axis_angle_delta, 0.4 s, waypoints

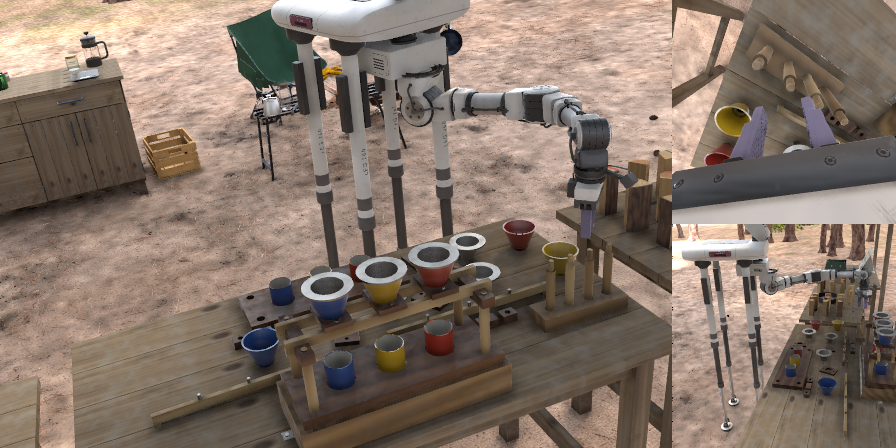R 884 -48 215, -1 0 -100, 53 -85 -1, 40. Base. Camera 1856 -1211 1010, -79 43 -45, 52 84 -12

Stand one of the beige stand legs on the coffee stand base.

position: 1.3 -0.4 -1.5; rotation: 0.26 -0.53 0.81 1.1
